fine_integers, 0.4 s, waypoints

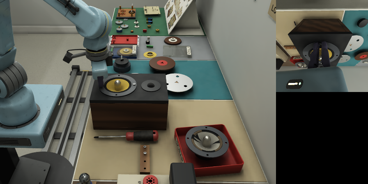R 419 -79 143, 1 0 -100, -23 97 -1, 8. Base. Camera 570 -805 641, -3 80 -60, 100 4 -1
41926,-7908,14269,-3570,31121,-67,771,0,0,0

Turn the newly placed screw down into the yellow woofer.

42175,-7903,14268,8972,30008,-65,535,1,19,0
